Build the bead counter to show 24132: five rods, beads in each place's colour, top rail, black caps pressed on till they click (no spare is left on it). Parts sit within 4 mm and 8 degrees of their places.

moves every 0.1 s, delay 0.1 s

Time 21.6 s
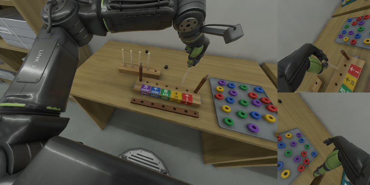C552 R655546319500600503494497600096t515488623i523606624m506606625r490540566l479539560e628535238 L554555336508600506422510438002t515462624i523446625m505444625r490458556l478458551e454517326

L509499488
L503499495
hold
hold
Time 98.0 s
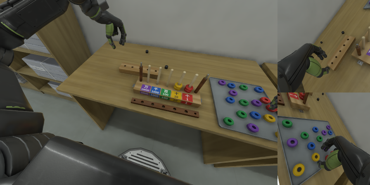C552 R642582297499600502461498592042t515518625i524575625m507575625r490540566l479539560e630546207 L473549369502600502433503425032t515477624i524430625m506429626r490460566l479460559e396528311

R499499500
hold
R499503499
R498510498
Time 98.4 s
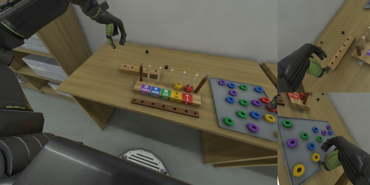C552 R642582297499600502461498592042t515518625i524575625m507575625r490540566l479539560e630546207 L473549369502600502433503425032t515477624i524430625m506429626r490460566l479460559e396528311

R497517498
R497521499
R498519499
R499514499
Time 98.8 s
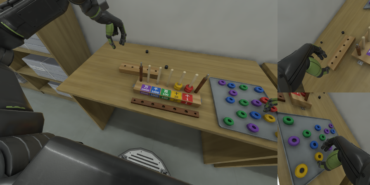C552 R641589297499600502461498592042t515518625i524575625m507575625r490540566l479539560e630547205 L473549369502600502433503425032t515477624i524430625m506429626r490460566l479460559e396528311

R499508499t500506500i500495500m500495500
hold
Rt500505500i500495500m500495500
Rt500505500i500495500m500495500
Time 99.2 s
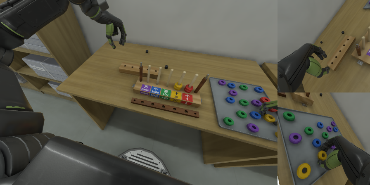C552 R641594297499600502461498592034t515523625i524571625m507571625r490540566l479539560e630547205 L473549369502600502433503425032t515477624i524430625m506429626r490460566l479460559e396528311

Rt500500499i500495500m500499500
Ri500498500
Rt501508498m500496498l500500499
R500493500t501514498i499497499m499494498r500500497l501500497
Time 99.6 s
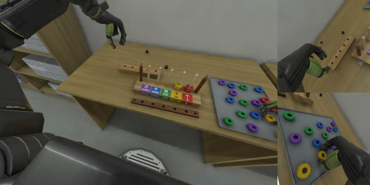C552 R641594297499600502461498592032t515522624i524567626m507570626r490540566l479539560e630547205 L473549369502600502433503425032t515477624i524430625m506429626r490460566l479460559e396528311

R500482500i499496499
R496470501t501511498r500500497l501501497
R489461504t501510498i499495499m500494498r500500497l501501497
R480460509
